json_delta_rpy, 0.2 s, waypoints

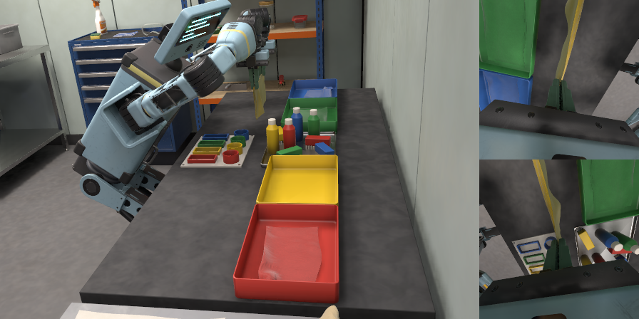R 488 -99 182, 1 0 -100, 100 -3 1, 3. L 494 103 181, 0 1 -100, -100 3 0, 2. Base. Camera 710 -1752 618, -16 90 -39, 99 14 -8

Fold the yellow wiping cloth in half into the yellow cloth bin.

{"right": {"position": {"x": -0.3, "y": -0.6, "z": -0.2}, "grip": 0.05}, "left": {"position": {"x": -0.1, "y": -0.2, "z": 0.1}, "rotation": {"roll": 0.2, "pitch": 0.0, "yaw": 0.0}, "grip": 0.00}, "base": {"forward": -0.9, "left": -13.1, "turn_left": 0.0}}
